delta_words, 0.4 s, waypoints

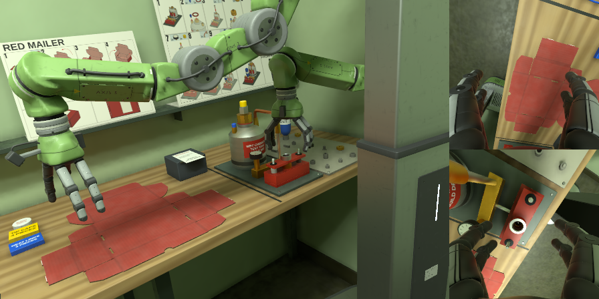R 164 340 1002, -1 100 0, 89 1 -46, 99, tips 18 -58 147, 18 57 147, -18 56 147, -18 -56 147. L -345 279 619, 0 100 0, -74 0 68, 126, tips 18 74 147, 18 -74 147, -18 -74 147, -18 74 147. Base. Camera 458, -4 31 95, 99 12 0

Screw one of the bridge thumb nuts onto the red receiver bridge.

R right 67 down 17 away 64 cw 24 tipright 1 close 28t500511500i500482500m500480500r500520500 L right 0
